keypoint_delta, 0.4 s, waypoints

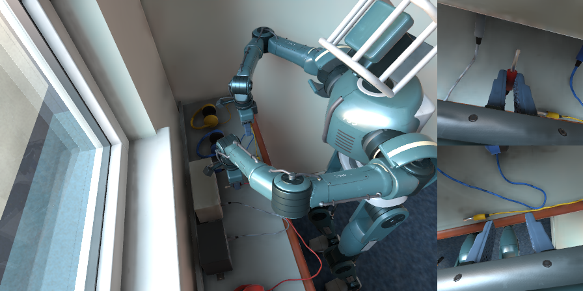R -32 869 851, -1 100 0, -15 0 99, 44. L -85 918 631, 0 100 1, -15 -1 99, 12. Base. Camera 986, -12 74 66, 99 16 0

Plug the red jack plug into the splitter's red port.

R500500500500500500500500500 L490515533502501488498501511 B500500500
